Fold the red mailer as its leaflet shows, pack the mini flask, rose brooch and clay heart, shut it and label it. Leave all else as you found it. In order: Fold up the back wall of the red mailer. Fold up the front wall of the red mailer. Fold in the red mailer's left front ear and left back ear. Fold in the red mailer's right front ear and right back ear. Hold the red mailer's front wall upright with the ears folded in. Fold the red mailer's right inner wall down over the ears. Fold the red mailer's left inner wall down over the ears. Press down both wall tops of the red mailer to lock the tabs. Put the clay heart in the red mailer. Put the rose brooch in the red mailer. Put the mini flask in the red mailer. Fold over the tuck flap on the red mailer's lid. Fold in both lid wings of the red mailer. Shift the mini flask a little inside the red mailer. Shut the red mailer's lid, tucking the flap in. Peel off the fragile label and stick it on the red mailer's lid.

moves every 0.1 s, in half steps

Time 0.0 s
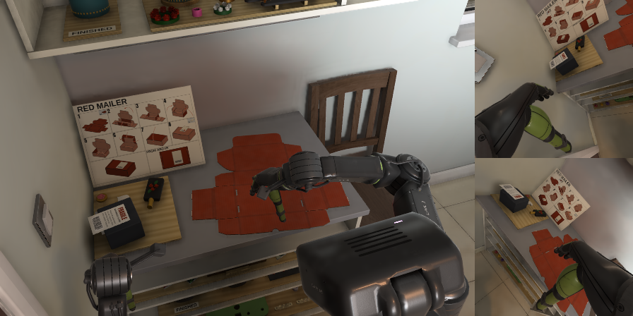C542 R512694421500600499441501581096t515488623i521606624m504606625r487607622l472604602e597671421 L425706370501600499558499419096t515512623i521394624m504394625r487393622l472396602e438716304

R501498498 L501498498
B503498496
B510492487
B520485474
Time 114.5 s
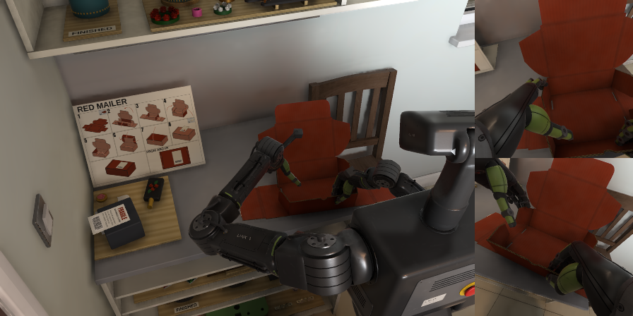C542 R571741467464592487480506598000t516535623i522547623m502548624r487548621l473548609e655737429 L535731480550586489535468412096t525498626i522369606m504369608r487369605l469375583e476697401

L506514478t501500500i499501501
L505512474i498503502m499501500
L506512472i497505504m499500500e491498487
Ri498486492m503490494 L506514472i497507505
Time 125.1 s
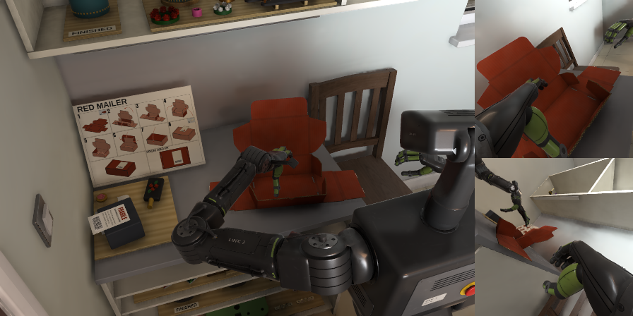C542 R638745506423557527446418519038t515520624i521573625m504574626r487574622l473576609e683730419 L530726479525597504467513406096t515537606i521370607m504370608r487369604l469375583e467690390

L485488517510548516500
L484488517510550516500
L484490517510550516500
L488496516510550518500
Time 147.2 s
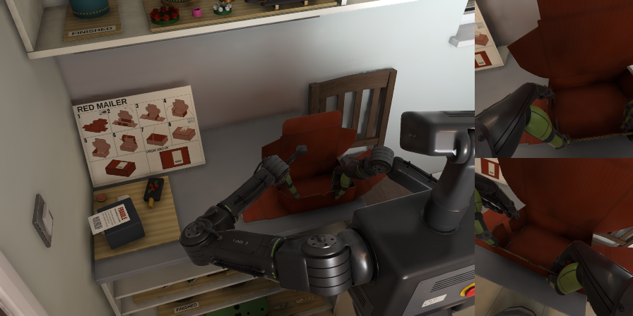C542 R571742473468591473473519595000t516534623i521546624m506547622r488547622l473549609e660726442 L533736475546589502544480413087t517502624i521405626m503394623r487390620l472395602e471696394

Lt498502500i499492499m501500501
Lt498506499i499490498m501499501
Lt498507498i499491497m501499500
Lt498508498i499491497m501497499r500492497l500494496
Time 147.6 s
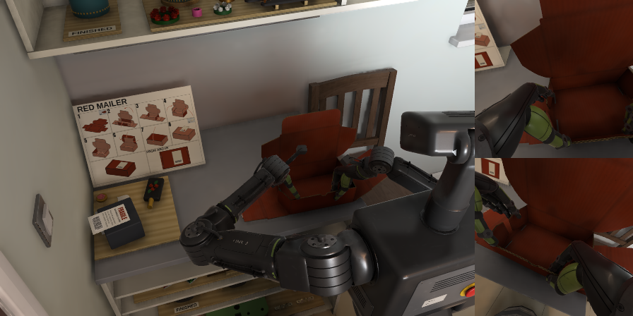C542 R571742472468591473473519594000t516534623i521545624m506547622r488547622l473549609e660726442 L533736475546589503545481413095t517506624i522400626m503392624r487396622l472398603e471696394

L501508498500500500500t498507498i499492497
Lt498506498i499492497
Li499496499m502503502r500503501l500499500
L502506501t499499501i499499500m502506503r500510502l500507505
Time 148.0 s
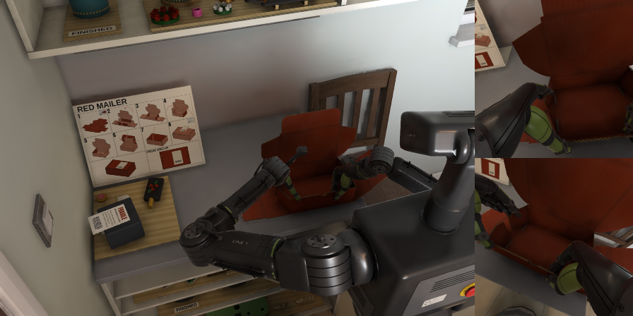C542 R571742473468591473473519595000t516534623i521545624m506547622r488547622l473549609e660726442 L533736475545589504545482413096t515513622i522395624m502388622r487389619l472392600e471696393

Lt500503499i499494497m502501500r500499500l500499500
L503506499500500500500t500503499i498493496l500497498
L503506499504500502500i498491495m502500499
L503504499505500503500i497491496
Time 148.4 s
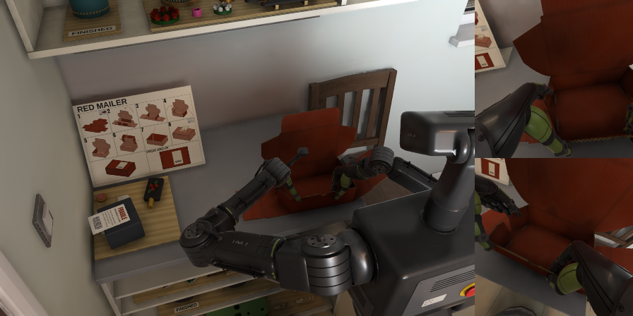C542 R571742473468591473473519595000t516534623i521545624m506547622r488547622l473549609e660726442 L533737475544589506545483412096t515516621i523393623m503386622r487389620l472393600e471697393

L503504497505500503500m503504501
L503502499504500502500i496493498m503505502
R501508498499500497500 Lm503506502
L501500498m504507503
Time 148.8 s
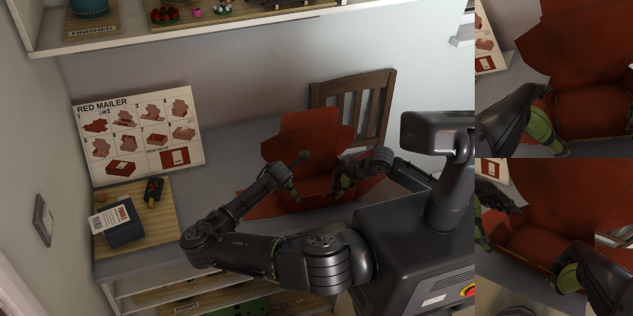C542 R571742473469591473473519595000t516534623i521545624m506547622r488547622l473549609e660726442 L533737475542590509545488412096t515517620i523388621m503385621r487389619l472391599e471697392

Li495497498m504508503
Lm504509503
R502508496
Lm504510502
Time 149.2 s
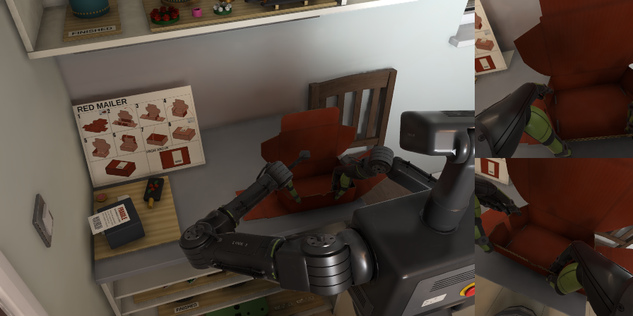C542 R571742473469591473473519595000t516534623i521545624m506547622r488547622l473549609e660726442 L533737475542590509545488412096t515517620i522390622m503386622r487389619l472391599e471697392

L500502500500500500500i494495497
L501506498505500503500m505510503
L502508496511500505500m505510503
L502510496514500504500i494494497m505511503
